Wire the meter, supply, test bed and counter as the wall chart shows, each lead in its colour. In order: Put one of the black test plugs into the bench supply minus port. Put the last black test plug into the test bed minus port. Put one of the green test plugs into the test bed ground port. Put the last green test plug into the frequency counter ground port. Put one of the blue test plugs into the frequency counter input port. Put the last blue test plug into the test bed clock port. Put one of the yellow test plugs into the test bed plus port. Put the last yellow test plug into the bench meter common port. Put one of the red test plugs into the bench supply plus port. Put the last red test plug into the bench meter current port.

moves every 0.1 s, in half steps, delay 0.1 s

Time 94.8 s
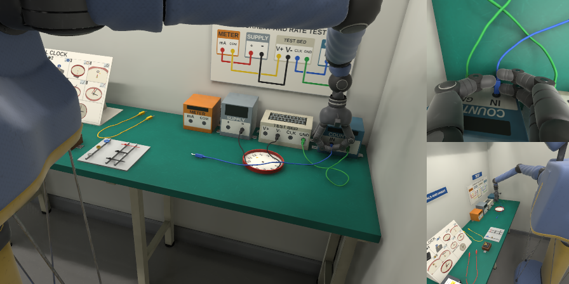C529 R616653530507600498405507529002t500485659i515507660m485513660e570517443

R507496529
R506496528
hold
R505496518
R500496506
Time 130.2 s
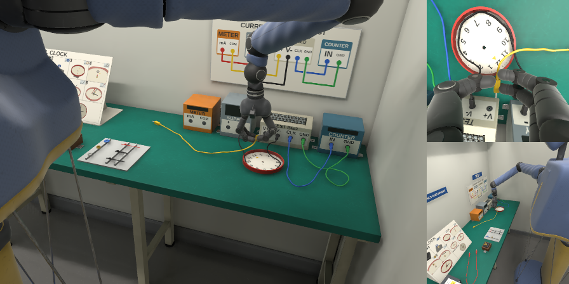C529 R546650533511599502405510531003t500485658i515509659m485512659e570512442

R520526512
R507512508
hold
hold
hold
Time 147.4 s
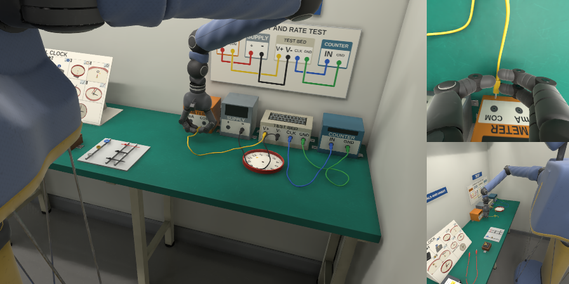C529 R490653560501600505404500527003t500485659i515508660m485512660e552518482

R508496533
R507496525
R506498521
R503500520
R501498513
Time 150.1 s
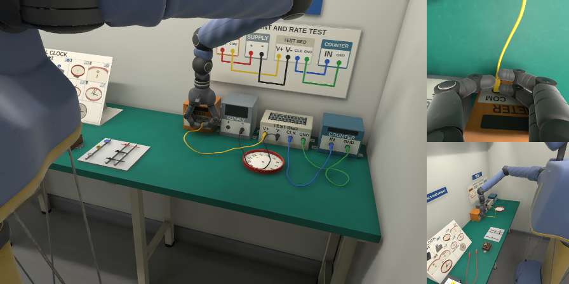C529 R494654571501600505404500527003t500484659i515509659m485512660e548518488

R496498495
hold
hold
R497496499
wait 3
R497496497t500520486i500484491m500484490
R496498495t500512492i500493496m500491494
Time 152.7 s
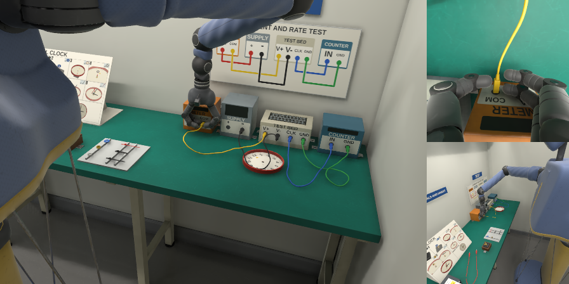C529 R493653570501600505404500527022t500477659i515521660m485521660e549517487

R477438457500502500500
R453440450500506500500
R417448463500516500500e489482517
R385460486500522500500
R369472505497526499500e442496578
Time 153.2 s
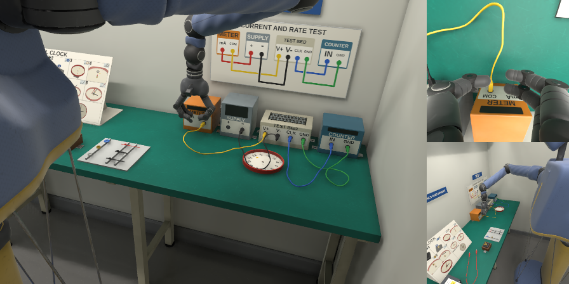C529 R481639561501600506406499534025t500475659i515523660m485523660e548512488

R365480516497528499500e430504587
R365482517498528501500e425506584
R367484517498528501500e421504584
R369486516500528500500
R365492516500528500500
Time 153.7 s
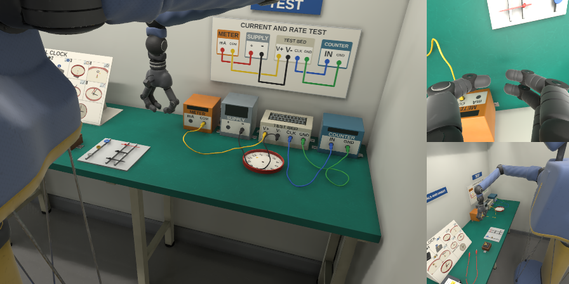C529 R446634565503600504417500557025t500475659i515523660m485523660e527512511

R367494517500528500500
R368494519501528502500
R367496517501528502500
R366500515500528500500e381472569
R369502516500528500500e375458565
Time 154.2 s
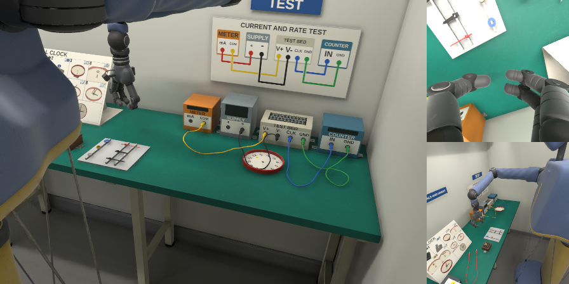C529 R412634570503600503435500576025t500475659i515523660m485523660e499515530

R370500520502528499500
R371510515501528502500
R372514517501528502500
R370518518501528502500e371502537
R369522516502528499500e364504531
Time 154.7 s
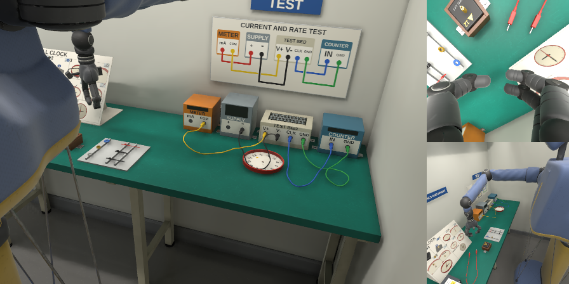C529 R378636575504600501457500590025t500475659i515523660m485523660e466515542

R375522516502526499500e378526521
R387528511501524502500e395542512
R409524514503520501500
R421520511503518501500
R436522505503514501500
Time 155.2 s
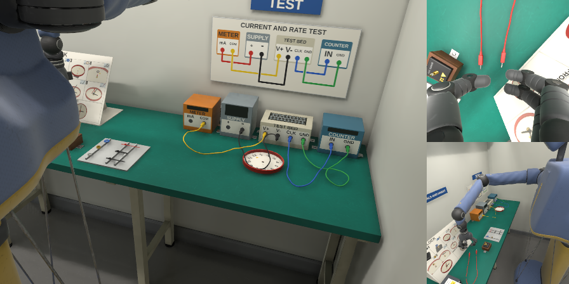C529 R351642579505600501476501597025t500475659i515523660m485523660e443520545

R455510506503510501500
R477504502
hold
hold
hold
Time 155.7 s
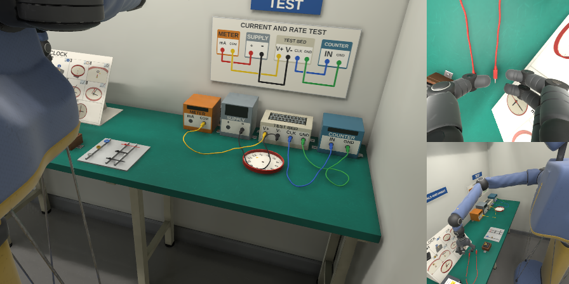C529 R341646581504600501483500599025t500475659i515523660m485523660e433525545

hold
hold
R501514497t500502500i500499500m500499500
R502532495500498500500t500503499
R506546493t500505498i500498499m500498499e493526498
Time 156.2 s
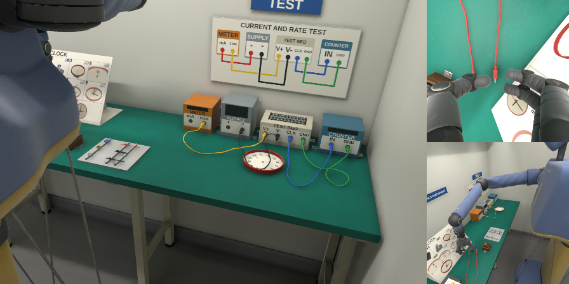C529 R341648581504600501483500599024t500476659i515523660m485523660e433527545

R506552493500496500500t500501500i500499500m500500501
R506550493t500502500i500498500m500499500
R504544494500498500500t500498501i500500501m500500501
R502532499
R499524498
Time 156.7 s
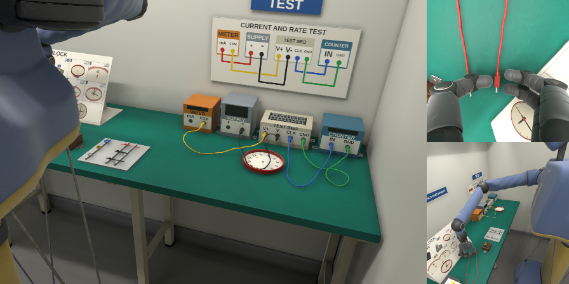C529 R343661580504600501481500598021t500478658i515521660m485522660e432534544

R499512496
hold
R499500498
Rt500504500i500496500m500496500
Rt500505500i500495500m500495500
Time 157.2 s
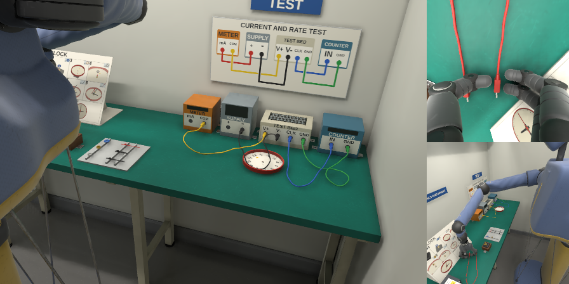C529 R343663580504600501481500598022t500477658i515522660m485522660e432535544

Rm500495500
Rt500503501i500496501m500495500
Rt500503501i500496501m500495500
Rt500503500i500496501m500495500
Rt500504500i500495500m500495500
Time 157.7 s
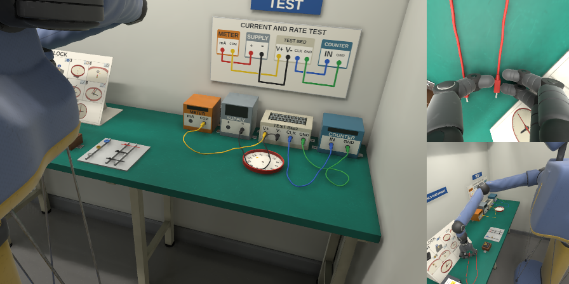C529 R343663580504600501481500598011t500482659i515517660m485515660e432535544

Rt500499500i500495500m500500499
Ri500495500m500501499
Rt500500499i500499500m500499499
Rt500508496i500495497m500492497
Rt500516490i500489493m500486493
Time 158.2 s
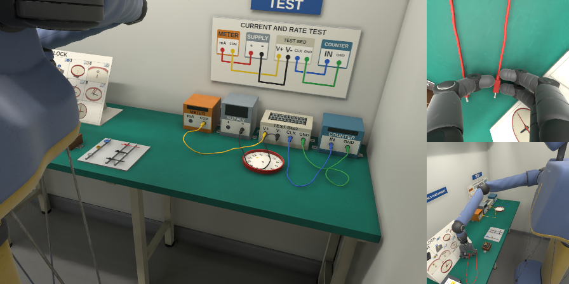C529 R343663580504600501481500598008t500483659i515512660m485514660e432535544

Rt500521487i500484491m500482490
hold
Rm500482490
Rt500520487
hold
hold
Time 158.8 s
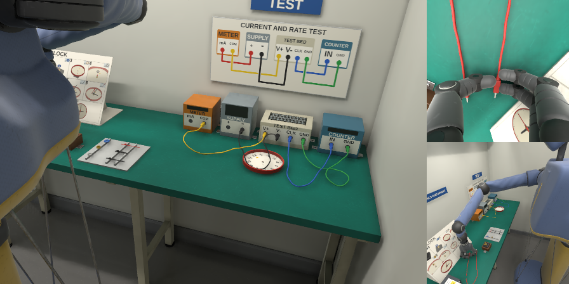C529 R343663580504600501481500598004t500485658i515511659m485513660e432536543

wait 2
R501474497
R506448498e508470505
R520424501500496500500e524448508
R537412501500492500500e541440508
R554396501497488499500e560432505
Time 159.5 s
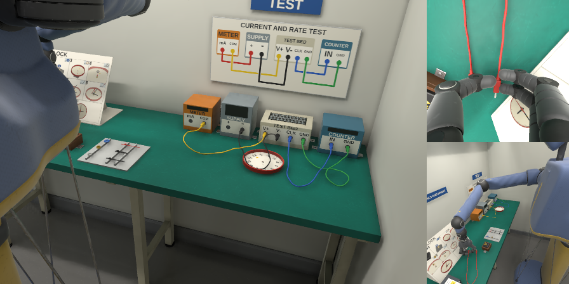C529 R347650580504600502478499598004t500486658i515511659m485513660e438525545

R565386501497486499500e570424499
R572382504499484503500
R575380506498484507500
R578388502499482513500e620434478
R579386504501484519500e637442467
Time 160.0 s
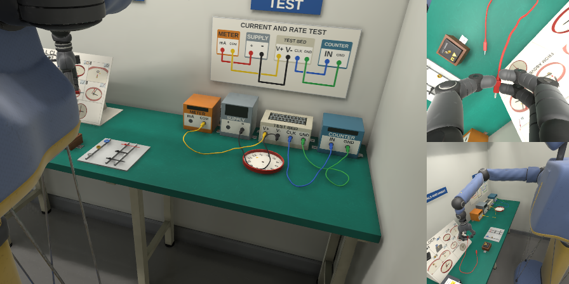C529 R365620581499600502464498593004t500486658i515511659m485513660e463506542

R583388505502484523500e652454455
R583394505503484525500e646462446
R586398506506484526500e647468435
R588398507509484524500
R595398507511484524500
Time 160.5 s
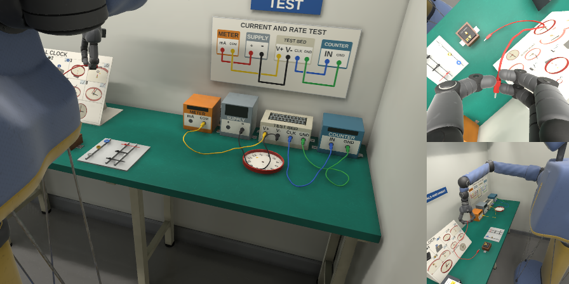C529 R385595582479598506454485588004t500486658i515511659m485513660e494496531

R595398507513486523500
R596402506515486522500e629490406
R596404506519486521500e618488401
R596408506520488518500e609490398
R596414504521488516500
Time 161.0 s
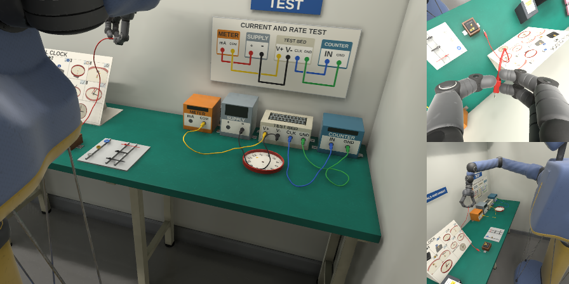C529 R411569584460590516448463577004t500486658i515511659m485513660e528491507

R592424501520490512500
R592434499521490509500
R583450494517492506500e564508415
R578462491516494502500e555504421
R567474491513496499500e543504434
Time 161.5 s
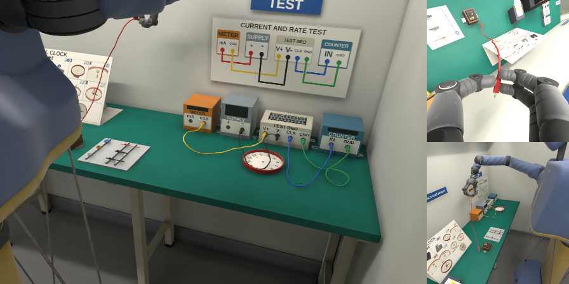C529 R435552584450582527446446564004t500486658i515511659m485513660e550491482

R558482490510496498500e536506443
R550488490509496496500
R543494490507496495500
R540500487507498495500
R546504485506498493500
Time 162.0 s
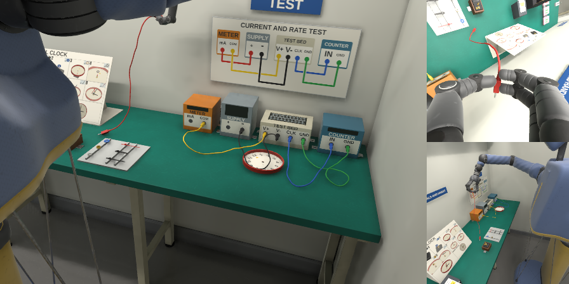C529 R452549582451581533442442557004t500486658i515511659m485513660e559492467

R554512479506496489500
R561522474506494487500e521506455
R565538469504494483500e520506456
R568550465503494480500e518510459
R569566461501492474500e514514469
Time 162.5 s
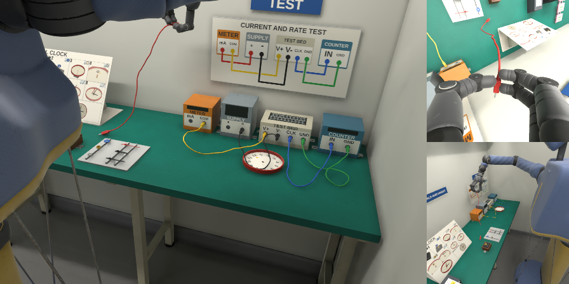C529 R469558575460585535432447551004t500486658i515511659m485513660e564493456

R570580458497490471500e513514473
R570592458495488470500e509516484
R567600457492488469500e504516494
R561608457488486468500e499518509
R553610460485486467500e491516527
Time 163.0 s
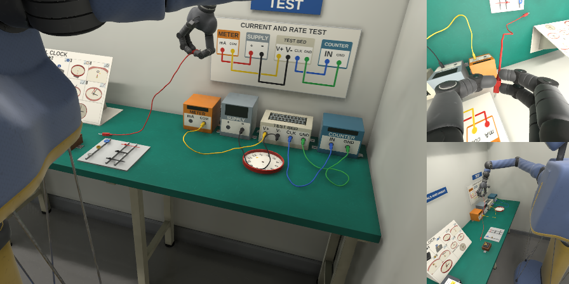C529 R488583564480594527416469545004t500486658i515511659m485513660e566497452

R545616466483486468500e486520542
R539620468482486470500e480524553
R535624469478484472500e476524561
R529622470479484474500e467506570
R529624470482484477500e472510560
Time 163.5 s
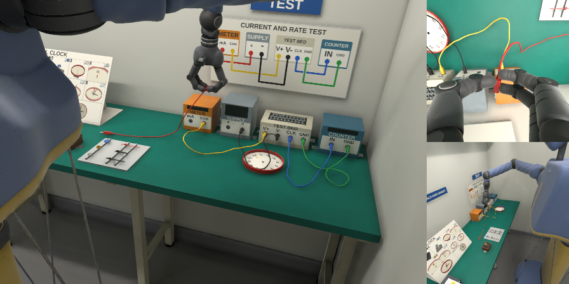C529 R498613556499599511407495536003t500486658i515511659m485513660e562501462

R529622470487484483500e479530545
R533616468493486492500e495548515
R533602468499490496500
R536582467502494499500e520556469
R535564469502496499500e520550462
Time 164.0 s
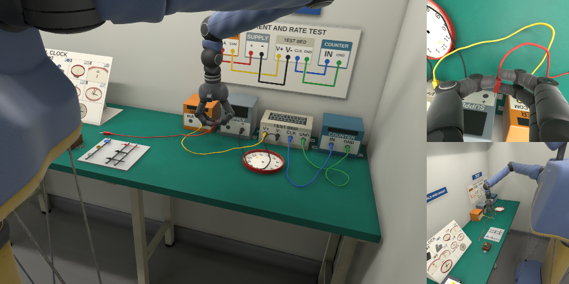C529 R509645548508600503403508524003t500486658i515511659m485513660e560512469

R530546482
R519532495
R508520499
R502504499
hold
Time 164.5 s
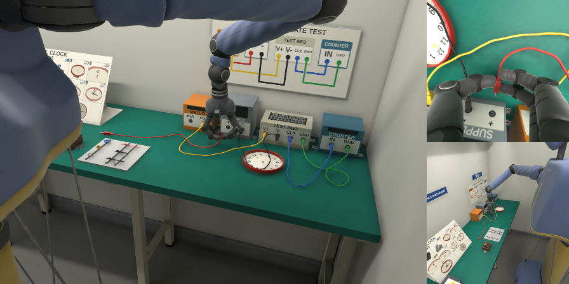C529 R514654546509600503403508523003t500486658i515511659m485513660e561517466

hold
hold
hold
R504496522500498500500
R512494543
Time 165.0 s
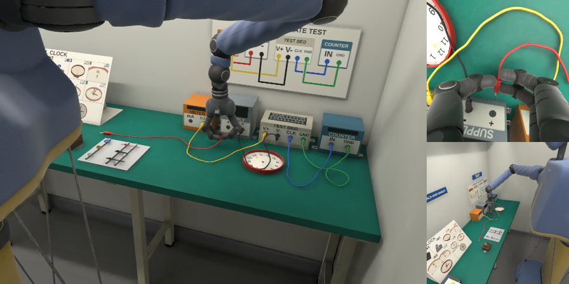C529 R514654547509600504403508523003t500486658i515511659m485513660e561517466

R512494549500498500500
R510494543e487496527
R508494533
R505494524
R505498519
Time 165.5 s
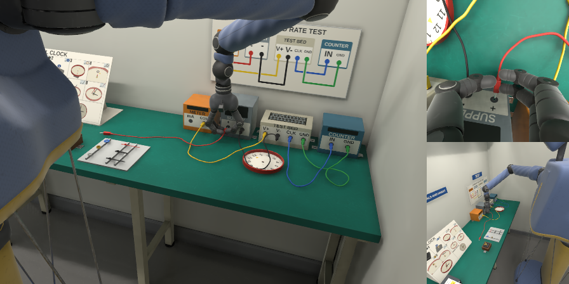C529 R517653558508600503403507522003t500486658i515511659m485513660e558516472

R505500519
R504498516t500520486i500485491m500481489
hold
hold
R498498501
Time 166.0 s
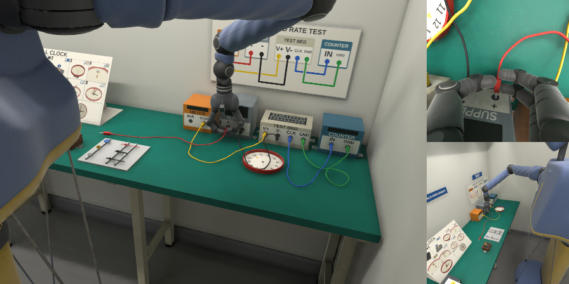C529 R518654558508600503403507522003t500486658i515510659m485513660e557517473

R495496487
R495496482
R495496482
R494494490
hold
